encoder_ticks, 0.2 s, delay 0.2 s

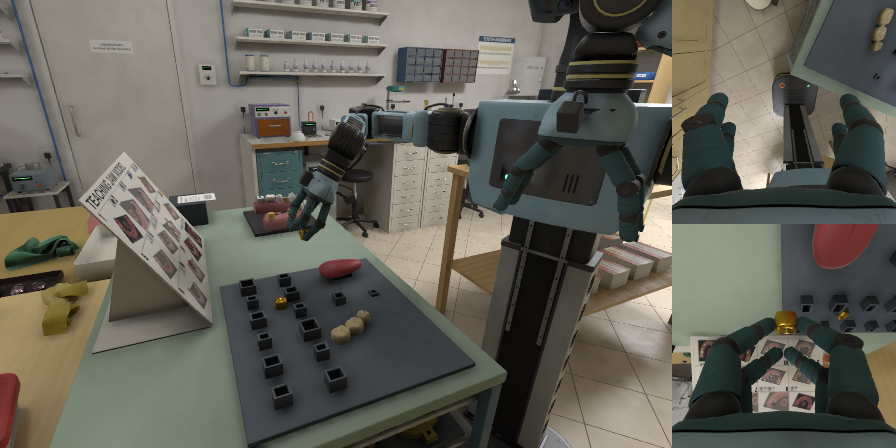R joints 88 97 -91 137 -120 73 156, 428 -380 118, 49 -18 -85, 36 93 1, 19, tips 18 -16 132, 19 20 132, -19 7 129, -19 -9 129. L joints 99 34 -67 106 -74 115 -13, 398 106 280, 0 0 -100, 0 -100 0, 112, tips 19 66 131, 19 -66 131, -19 -66 131, -19 66 131. Torso joints 709. Base. Camera 868 197 418, -64 -67 -37, -72 69 0
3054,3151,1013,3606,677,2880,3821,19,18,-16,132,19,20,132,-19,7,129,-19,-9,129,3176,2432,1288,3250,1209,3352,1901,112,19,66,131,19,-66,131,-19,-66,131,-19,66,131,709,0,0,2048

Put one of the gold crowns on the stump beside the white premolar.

3080,3376,990,3599,710,2829,3695,4,18,-9,130,19,8,129,-19,7,129,-19,-9,129,3177,2433,1284,3250,1208,3349,1899,112,19,66,131,19,-66,131,-19,-66,131,-19,66,131,710,0,0,2048
